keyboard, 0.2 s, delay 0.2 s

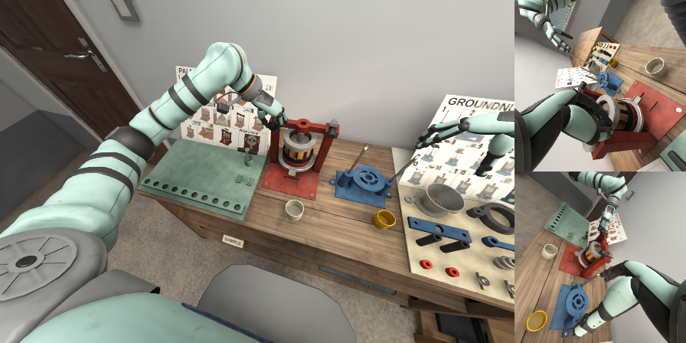R 361 274 216, 0 100 0, -67 0 74, 81, tips 13 -10 103, 18 89 104, 3 90 105. L 27 342 407, 7 97 23, -95 0 31, 15, tips 13 -26 104, 18 -53 105, 4 -54 105. Base. Head 18 46. Camera 568, -4 82 58, 100 5 0

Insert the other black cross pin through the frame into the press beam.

L> d2 w4 x15
